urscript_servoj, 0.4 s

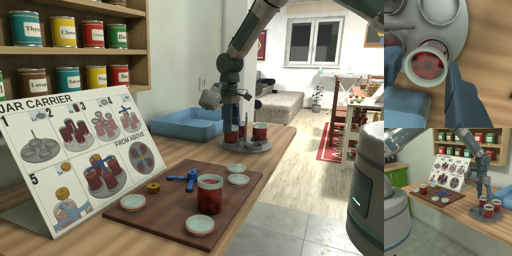R joints 35 52 87 0 41 -20, 539 -359 82, -1 1 -100, 27 96 0, 65. Torso joints 344. Base. Camera 346 700 361, 29 -92 -25, -95 -30 0
servoj([0.6145, 0.9080, 1.5156, 0.0033, 0.7228, -0.3457])
rq_move(70)
set_torso([0.344])
set_base([0.000, 0.000, 0.0000])

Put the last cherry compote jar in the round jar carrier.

servoj([0.5552, 0.7724, 1.6341, 0.0035, 0.7394, -0.2949])
set_base([0.000, 0.000, 0.0001])
